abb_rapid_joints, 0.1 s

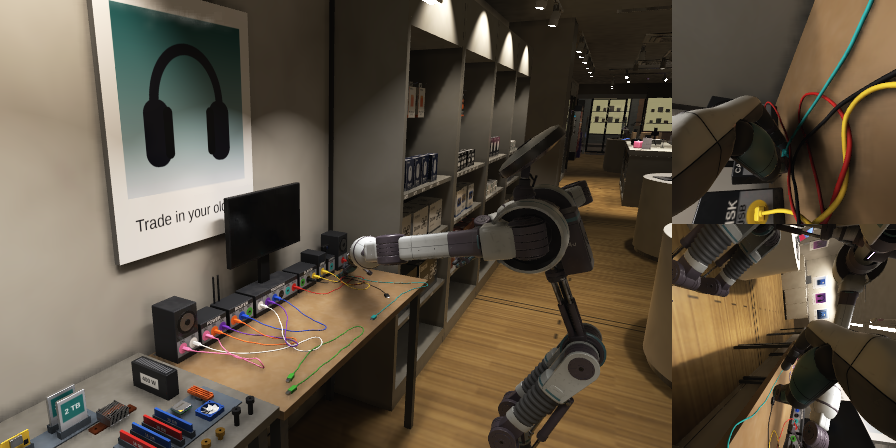R joints 98 104 -101 129 149 -47 -151, 417 -342 138, 61 44 -66, -50 86 12, 16, tips 21 33 153, 23 84 155, 9 54 92. L joints 99 3 -103 53 50 -16 -8, 968 -206 18, 67 5 -74, -20 97 -12, 2, tips 18 -40 153, 24 -71 155, 9 -54 82. Torso joints 487. Base. Camera -138 1760 835, 49 -84 -24, -86 -50 1
T_ROB_R: MoveAbsJ [97.7,104.3,-101.1,128.6,148.7,-47.0,-151.2], vmax, fine, tool0;
T_ROB_R: g_MoveTo 15.9;
T_ROB_R: Set_thumb [21.0,32.6,153.1];
T_ROB_R: Set_index [23.2,83.6,154.5];
T_ROB_R: Set_middle [8.8,54.2,92.4];
T_ROB_L: MoveAbsJ [99.1,3.2,-103.4,52.6,49.7,-16.2,-7.7], vmax, fine, tool0;
T_ROB_L: g_MoveTo 1.7;
T_ROB_L: Set_thumb [18.0,-40.3,152.9];
T_ROB_L: Set_index [24.2,-70.8,155.1];
T_ROB_L: Set_middle [9.0,-54.0,81.7];
Set_torso [487.2];
Set_base [0.0,0.0,0.0];

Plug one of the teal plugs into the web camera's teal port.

T_ROB_R: g_MoveTo 16.1;
T_ROB_R: Set_thumb [21.3,32.3,153.1];
T_ROB_R: Set_middle [8.8,54.2,92.6];
T_ROB_L: MoveAbsJ [99.7,3.2,-104.1,52.8,51.2,-15.9,-8.4], vmax, fine, tool0;
T_ROB_L: g_MoveTo 0.0;
T_ROB_L: Set_thumb [23.1,-60.7,146.3];
T_ROB_L: Set_index [27.1,-52.0,147.1];
T_ROB_L: Set_middle [9.0,-54.0,79.5];
